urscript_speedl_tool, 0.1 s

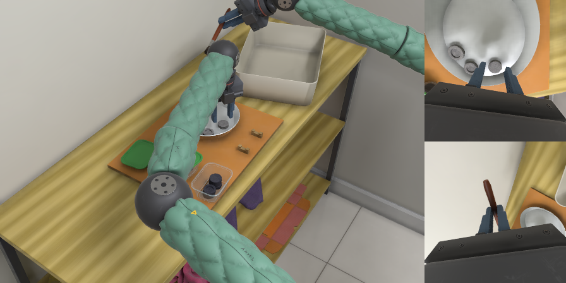R 36 711 1304, -81 53 24, 55 83 2, 11. L 29 920 1121, 0 100 0, 92 0 40, 42. Camera 972, 0 67 74, 100 0 0

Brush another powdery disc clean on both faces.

speedl(in_tool([0.000, 0.000, 0.000, 0.00, 0.00, 0.00]), a=5) # right
rq_move(254) # right
speedl(in_tool([-0.006, -0.002, 0.075, 0.00, 0.00, 0.00]), a=5) # left
rq_move(159) # left
